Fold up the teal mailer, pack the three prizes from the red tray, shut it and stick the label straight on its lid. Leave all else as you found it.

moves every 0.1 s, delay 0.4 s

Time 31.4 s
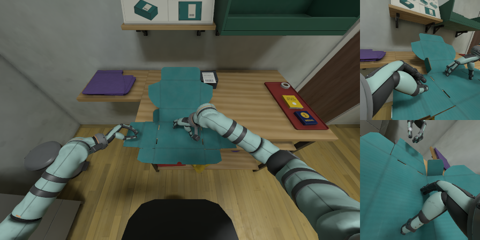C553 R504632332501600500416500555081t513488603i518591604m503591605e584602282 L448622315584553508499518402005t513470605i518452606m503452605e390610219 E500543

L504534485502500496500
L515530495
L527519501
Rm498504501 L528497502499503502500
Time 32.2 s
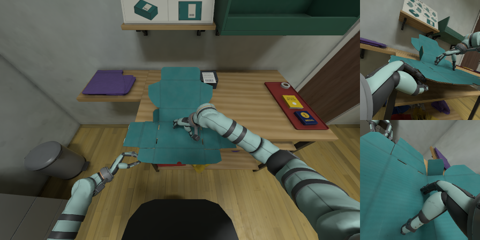C553 R504632332501600500416501555081t513488603i518591604m503592604e583602282 L455638298592537513503525403005t513470605i518453606m503452605e411617199 E500543

Rm499503500 L528483503495525509500e472489558
Rm499504500 L534492503496524512500e486494561
L538501502498522514500
L534510502500518513500i501498501
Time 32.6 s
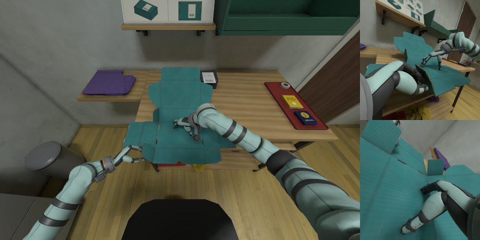C553 R504632332501600500416501555081t513488603i518591604m503591605e584602282 L464626298587547486475518405005t513470605i517453605m503452605e394612215 E500543

L524516501500513510500i501500501
L500503500500501500500m500498501
L473483500500487490500i500501500
L455480499501481486500
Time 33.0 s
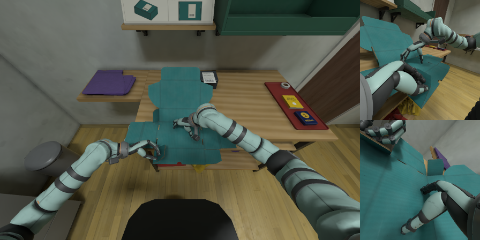C553 R504633332501600500416501555081t513488603i518591604m504591604e583602282 L479627298567561458443507418005t513470605i517452605m503454605e391610240 E500543

L449487498501481487500m500499500e494496444
Rm498503501 L463494499501487491500e500498461
Lm500500499e501499484
L497499501m500501500
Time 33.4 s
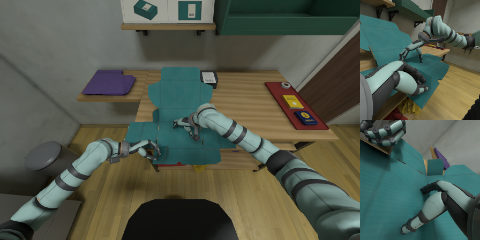C553 R504633332501600500416501555081t513488603i518591604m504592604e583602282 L471624298577555466454511412005t513470605i518452605m503452606e388608230 E500543

hold
Rm498503501
hold
hold
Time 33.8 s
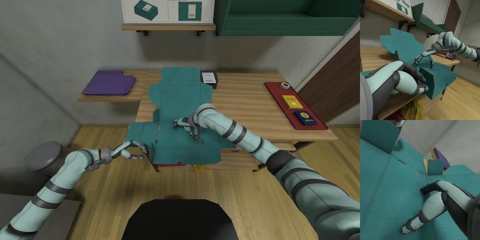C553 R504633332501600500416501555081t513488603i518591604m503592604e583602282 L462622298584549476465515408005t513470605i518452605m503452605e388608221 E500543

L485501499507504502500t500501500i500498500m500498500
L469503498514508505500t500507500i500493500m500493500
L463504498516509506500t500512500i500488500m500487500
Rm498503501 L464505499516509505500t500516500i500484500m500485500
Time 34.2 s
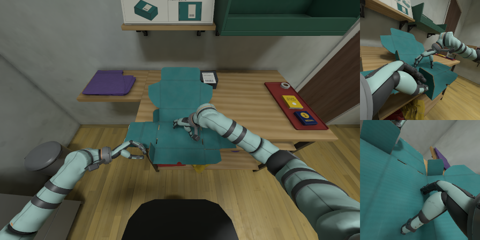C553 R504633332501600500416501555081t513488603i518591604m503591604e583602282 L461622298584549476465515408005t513470605i518452605m503452606e388608221 E500543

L466506501517508505500t500515500i500486500m500486500
L469508505518506504500
L472510510518504502500t500505500
L474512513519503501500
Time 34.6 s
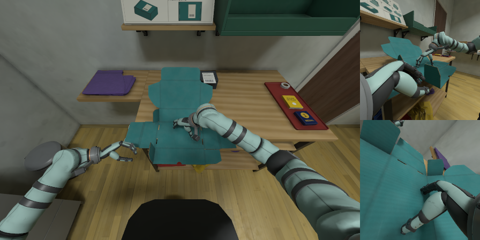C553 R504633332501600500416501555081t513488603i518591604m503591604e584602282 L447625297577560478452532418027t513480605i518441605m503440606e386606218 E500543

L475513514519502501500
L476513515519502501500
L477515516519502500500
Rm499503501 L479520517517501500500
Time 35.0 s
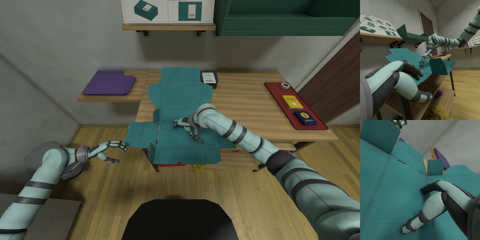C553 R504633332501600500416501555081t513488603i518591604m503591604e583602282 L434630301574567492446552434045t513490605i518432605m503432606e389609220 E500543

L485528519513500501500
L493534519509500501500
L511522512
L528504504501499501500
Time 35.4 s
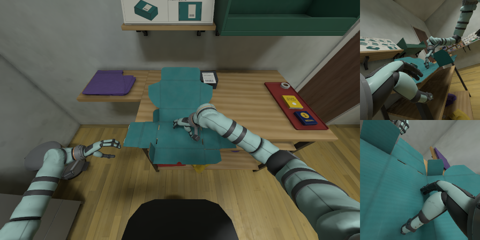C553 R504633332501600500416501555081t513488603i518591604m503591605e584602282 L423637309574566509445568453046t513490605i518432605m503432606e393613227 E500543

L534492500
L532486498500500500500
L530482499
L527480500
